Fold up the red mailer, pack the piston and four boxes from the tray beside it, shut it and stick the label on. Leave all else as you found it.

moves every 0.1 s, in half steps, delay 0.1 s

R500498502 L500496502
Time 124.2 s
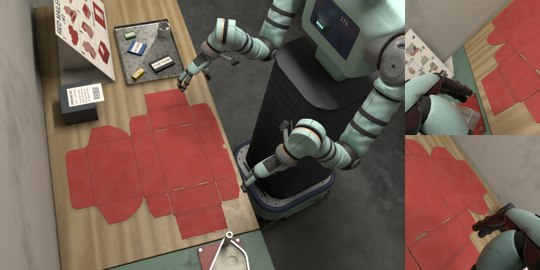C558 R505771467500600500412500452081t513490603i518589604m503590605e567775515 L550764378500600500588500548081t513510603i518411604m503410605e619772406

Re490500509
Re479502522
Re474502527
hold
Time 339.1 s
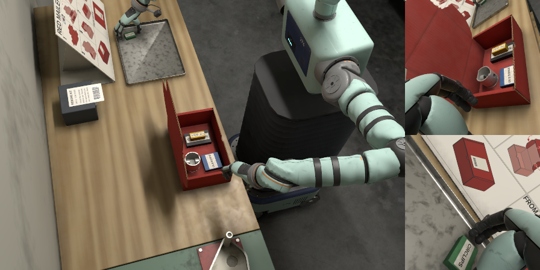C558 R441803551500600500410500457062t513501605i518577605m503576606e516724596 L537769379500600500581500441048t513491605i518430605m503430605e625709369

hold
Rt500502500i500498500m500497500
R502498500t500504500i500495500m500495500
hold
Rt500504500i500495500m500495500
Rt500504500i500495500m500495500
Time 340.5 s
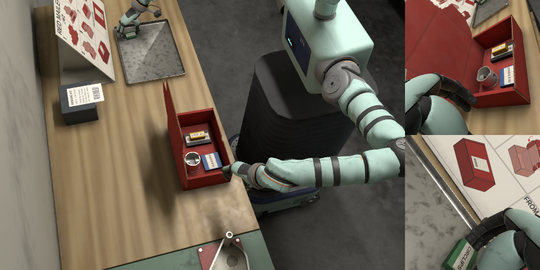C558 R441803551500600500410500457038t513511605i518562606m504561606e516724596 L537769379500600500581500441048t513491605i518430605m503430605e625709369

Rt500508499i499496499m500496498
Rt501517497i499493498m500493498
Rt501523496i499489497m500492498
Rt501521496
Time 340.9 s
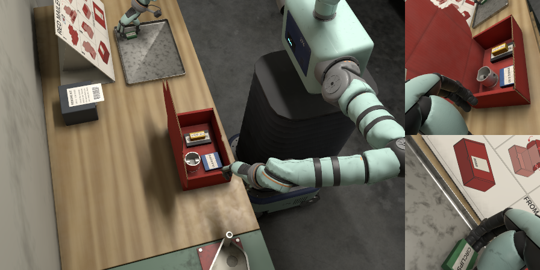C558 R441803551500600500410500457036t513511605i518560605m503559605e516724596 L537769379500600500581500441048t513491605i518430605m503430605e625709369

Rt501521496i500488497m500491498
hold
hold
R502470501
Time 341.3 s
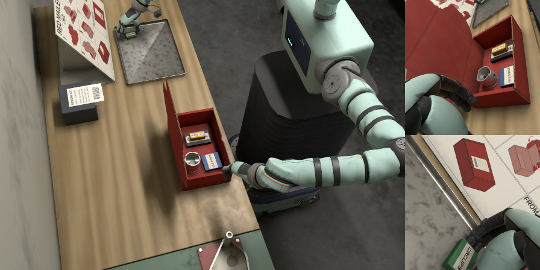C558 R441803551500600500410500457034t513513604i518560605m503559606e516724596 L537769379500600500581500441048t513491605i518430605m503430605e625709369

R502440501
R504412499
R507398494500498500500
R522404474500488500500e516462506
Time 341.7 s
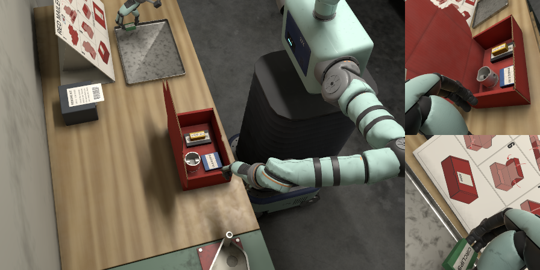C558 R441788550500600500410500457034t513512604i518560605m503559606e519719599 L537769379500600500581500441048t513491605i518430605m503430605e625709369

R540424453500480500500e510464500
R554454433500472500500e503480497
R562482419500466498500
R567496413500464498500
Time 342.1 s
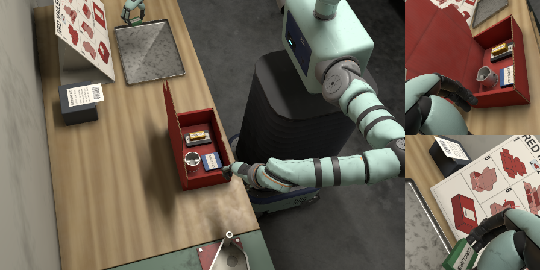C558 R450775539499600500419499442034t513512604i518560605m503559606e522712600 L537769379500600500581500441048t513491605i518430605m503430605e625709369

R569502411500462498500
R569500411500462498500
R571500411500464498500
R571500412498464500500e477494465
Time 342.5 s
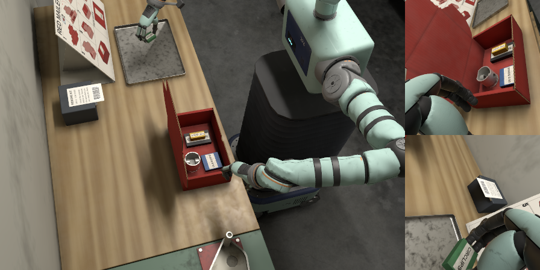C558 R464775519500600501438500422034t513512604i518560605m503559606e519712597 L537769379500600500581500441048t513491605i518430605m503430605e625709369

R569498413498462500500e473496459
R567498413500462498500
R569498413500464498500
R567500413500464500500
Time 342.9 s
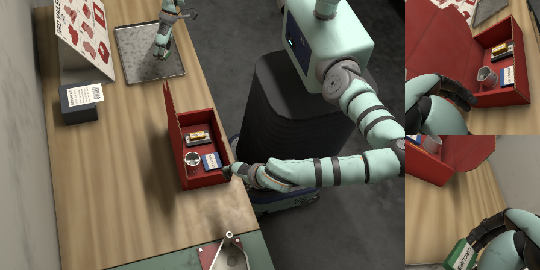C558 R479775499500600500462500407034t513512604i518560605m503559606e514711588 L537769379500600500581500441048t513491605i518430605m503430605e625709369

R567498413498464500500
R565498414498466499500
R562498410500468498500t500521496m501491496e474502420
R558498410500472500500
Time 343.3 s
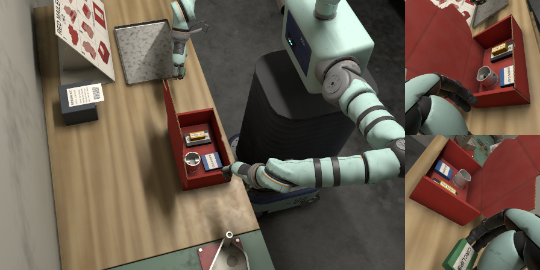C558 R494776480500600500488500401034t513512604i518560605m503559606e507713575 L537769379500600500581500441048t513491605i518430605m503430605e625709369

R555498406498476500500
R550500403498480499500
R544500403498482500500
R542500403498482500500
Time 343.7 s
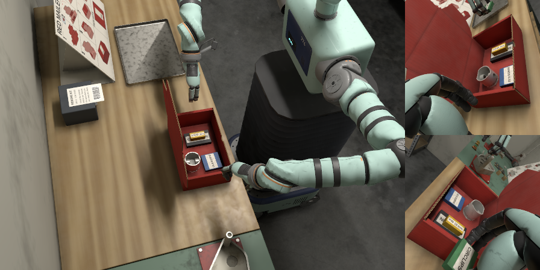C558 R505776458500600501506501400034t513512604i518559605m504559605e503714555 L537769379500600500581500441048t513491605i518430605m503430605e625709369

R542498401498484500500
R542498401498484500500e516518399
R540500402498484500500
R538504402499488502500
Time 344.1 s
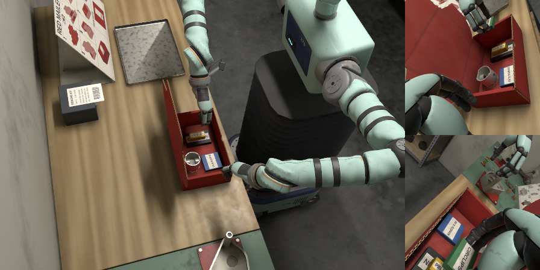C558 R514777435501600501520501402034t512512604i518559605m504559605e505718532 L537769379500600500581500441048t513491605i518430605m503430605e625709369

R532506406497492503500
R524506422
R517506444
R507502471498502500500
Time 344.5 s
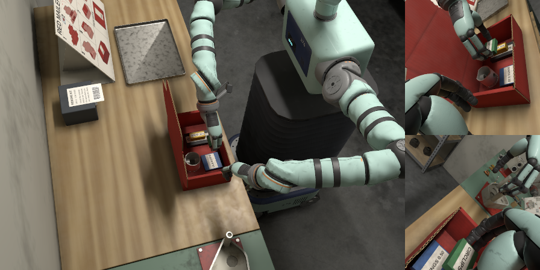C558 R521779416500600501525501403034t512512604i518559605m504559605e513724512 L537769379500600500581500441048t513491605i518430605m503430605e625709369

R501500494
hold
hold
hold
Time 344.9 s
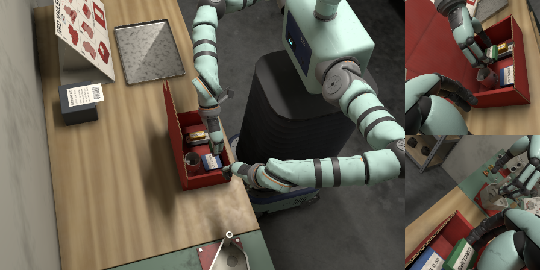C558 R521779413500600500525500403034t512512604i518559605m504559605e515726508 L537769379500600500581500441048t513491605i518430605m503430605e625709369

hold
R501496504
hold
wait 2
R501522504
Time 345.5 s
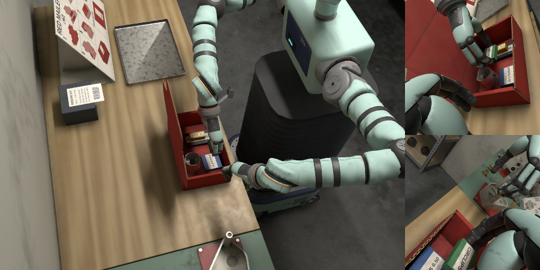C558 R521779413500600500525500403034t512512604i518559605m504559605e515726508 L537769379500600500581500441048t513491605i518430605m503430605e625709369

R500550502t502521496m500491497
R502562501e506538490
R500562502e506536490
R501552504
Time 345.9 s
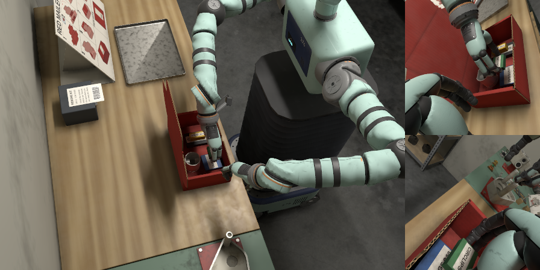C558 R521790413500600500525500403034t513512604i518559605m504559605e515731507 L537769379500600500581500441048t513491605i518430605m503430605e625709369

R503538503
R503524503
R503518503
hold
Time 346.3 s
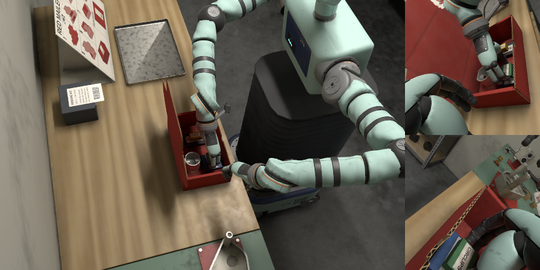C558 R521799413500600500525500403034t513512605i518559605m504559605e516737507 L537769379500600500581500441048t513491605i518430605m503430605e625709369

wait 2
Rt501511499i500494499m500496499
Rt500499500i500499500m500499500
R501494504i500501500m500501500
R501488504t500499500i500502500m500502500
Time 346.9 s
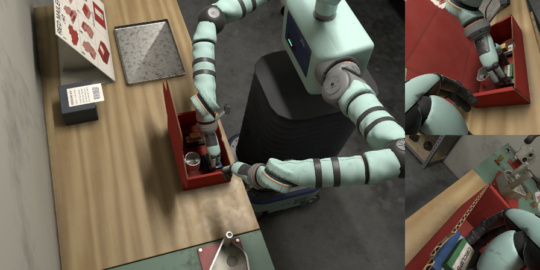C558 R521800413500600500525500403036t513511605i518560605m504559605e516738506 L537769379500600500581500441048t513491605i518430605m503430605e625709369

R502460501t500499500i500503500m500503500
R500430502t500498500i500503500m500503500
R493410506t500493500i500510500m500511500
R485404516t500489500i500515500m500515500e492446516
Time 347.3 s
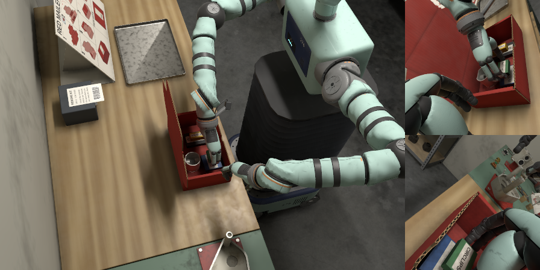C558 R521792413500600500525500403041t513509605i518563605m504562605e515733507 L537769379500600500581500441048t513491605i518430605m503430605e625709369

R485424549498504500500t500488500i500516500m500517500
R490450587498510499500t500493500
R494474609498514499500t500498500
R495486614498514499500e470454602 L500496510
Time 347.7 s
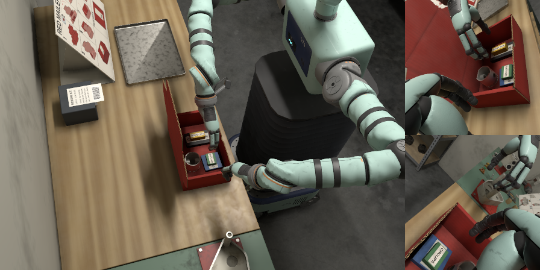C558 R518776423499600498521499402069t513497605i518579606m504579606e509720519 L537769379500600500581500441048t513491605i518430605m503430605e625709369

R498492616498512499500e480456604 L501498537502508501500
R500494615498514499500e487468606 L502500565503518503500
R500494615498514499500e495474606 L501502586503524505500
R500494615500514498500 L500504593505524505500
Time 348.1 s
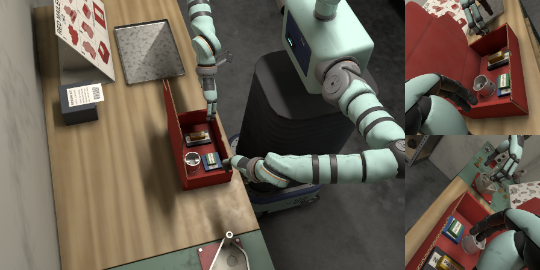C558 R517774448499600495510495401070t513498605i518580605m504581606e504710543 L537769387499600501577502436048t513491605i518430605m503430605e625710369

R500494615500514498500 L499504595505524505500
R500494615498514499500 L498502593505526505500
R500494615498512499500 L500502582505522503500
R500494609500512498500 L500500566505518503500e469530489
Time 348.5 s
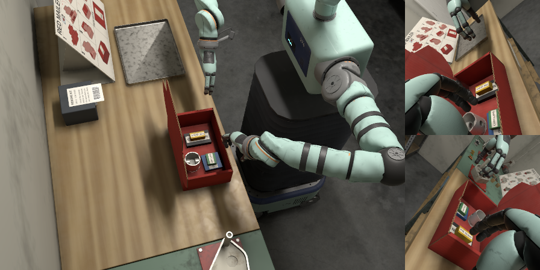C558 R516772473498600492499492400070t513498605i518580605m504581606e507707568 L536771407496600505563507423048t513491605i518430605m503430605e620716366

R500496593500512498500 L501498539
R503498569500508498500 L503498514
R503498536501504498500
R500498510
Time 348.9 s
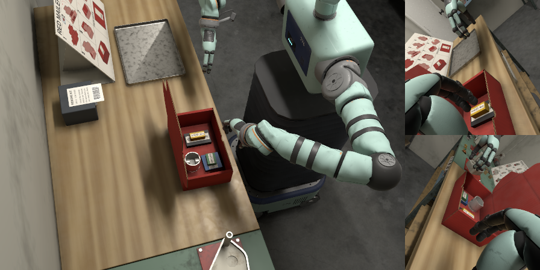C558 R516771493498600490491490401070t513498605i518580605m504581606e516707590 L536771416495600507557509418048t513491605i518430605m503430605e616720365

hold
hold
hold
hold
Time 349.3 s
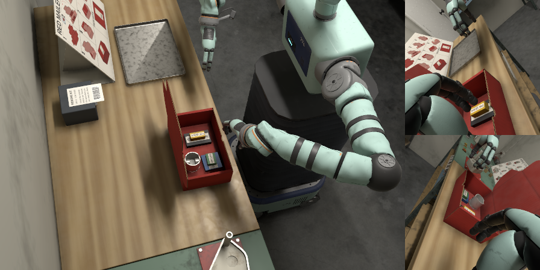C558 R516771494499600491490491401070t513498605i518580605m504581606e517707591 L536772416495600508557509418048t513491605i518430605m503430605e616720365

R505498503
hold
hold
hold
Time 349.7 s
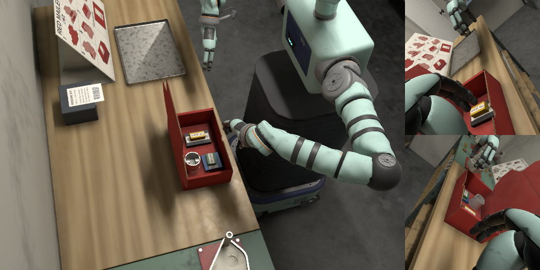C558 R516771494499600491490491401070t513498605i518580605m504581606e517707591 L536771416495600508557509418048t513491605i518430605m503430605e616720365

R502494501 L502492501
R502480501e501498504 L503480503e500498498
R505464503499500502500e504492507 L503464503e500492498
R505452503e508478506 L504452501499500502500e501484498
R503446503e507472504 L505446503e500482500
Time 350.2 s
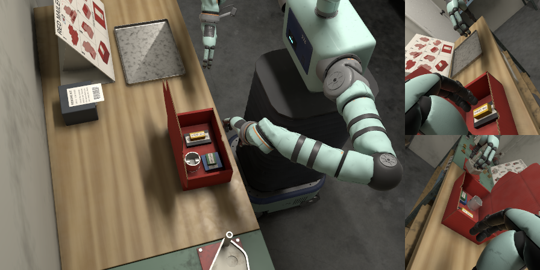C558 R516767494499600491490491401070t513498605i518580605m504581606e518705592 L536767416495600508557509418048t513491605i518430605m503430605e617718365

R502444501e507472502 L502444501e498480500
R500450500e506472501 L500450500e496478501
R498458500e504472501 L500456500e496478501
R500458502e506472501 L500456502e496478501
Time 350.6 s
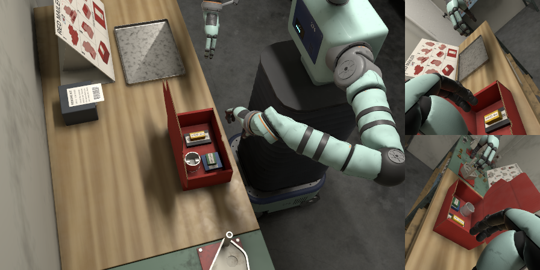C558 R516755494498600491490491401070t513498605i518580605m504581606e520698593 L536755416494600507557509418048t513491605i518430605m503430605e617713365

R500462502500500500500e504476501 L502462501e496480501
R502468501e502482500 L502466501500500500500e496484501
R502470501e502484500 L500470502e494486501
R500472502e502490500 L500474502e497486503
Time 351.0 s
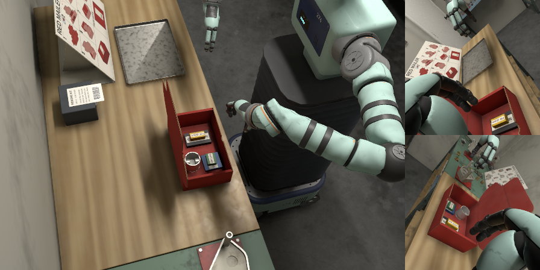C558 R516748494498600491490491401070t513498605i518580605m504581606e521693593 L536747416494600507557509418048t513491605i518430605m503430605e617708365

R500480502e500494500 L500480502500500498500e497490503
R500492502500500500500e498502499
L502500501500500500500
hold
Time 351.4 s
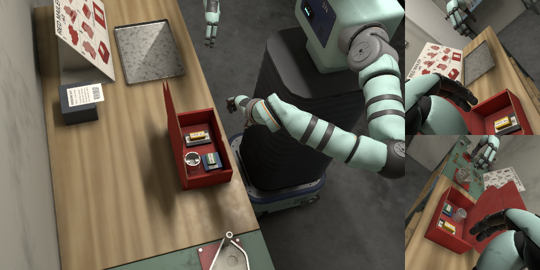C558 R516744494499600491491491401070t513498605i518580605m504581606e521691593 L536744416495600507557509418048t513491605i518430605m503430605e617706366

R500494500500500500500
hold
B500502500
B501511499
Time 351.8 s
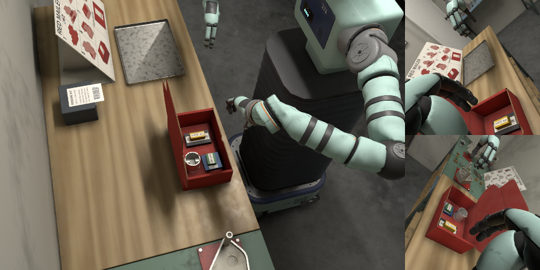C558 R516744494499600491491491401070t513498605i518580605m504581606e521692593 L536744416495600507557509418048t513491605i518430605m503430605e617706366

B502524497
B502537496
B503548495
B504555494
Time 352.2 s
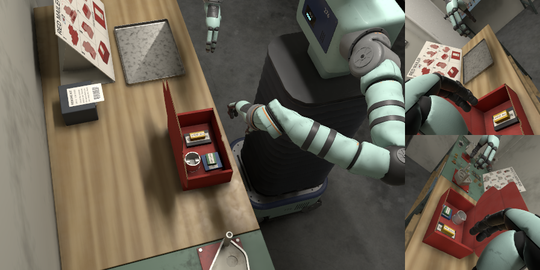C558 R517744487499600491490491401070t513498605i518580605m504581606e523692584 L537744409495600507556508418048t513491605i518430605m503430605e618706356

B504559493
B503558493
B503554494
B503546495
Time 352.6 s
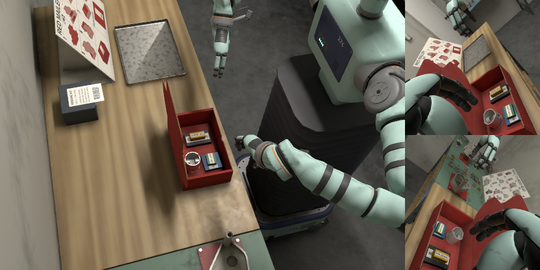C558 R523744461499600492488492401070t513498605i518580605m504581606e531692562 L541744383495600508554509417048t513491605i518430605m503430605e620706332

B502536496
B501522498
B501509499
hold
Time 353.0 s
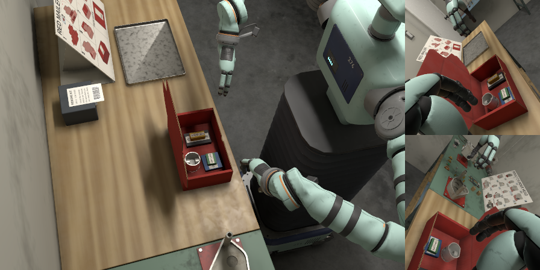C558 R526744446499600492487492401070t513498605i518580605m504581606e536692547 L544744368495600508553509416048t513491605i518430605m503430605e622706316

hold
hold
hold
hold
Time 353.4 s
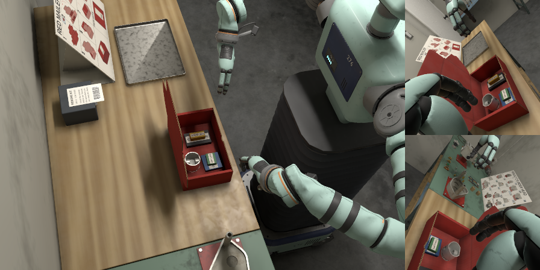C558 R526744449499600491487491401070t513498605i518580605m504581606e535692547 L543744370496600507553508416048t513491605i518430605m503430605e622706315

hold
hold
hold
hold
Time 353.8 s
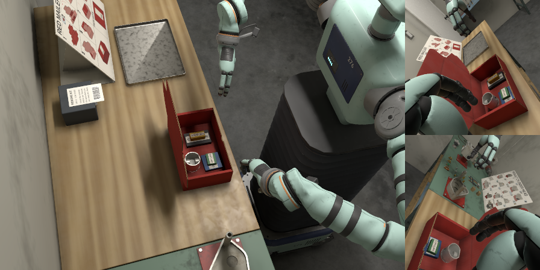C558 R526744447499600492487491401070t513498605i518580605m504581606e535692546 L543744368495600508553509416048t513491605i518430605m503430605e622706315

hold
Le496538501
Le489578507
Le485594514
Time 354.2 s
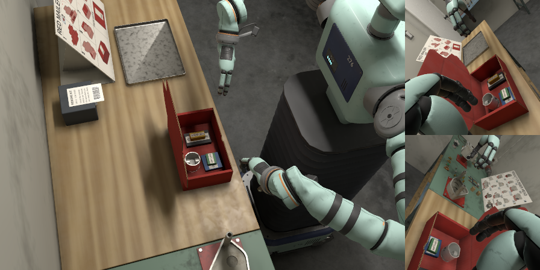C558 R526744448499600491487491401070t513498605i518580605m504581606e535692547 L543744369495600508553509416048t513491605i518430605m503430605e622709315

Le479596522
Le472598529
Le466594539
Le462586546
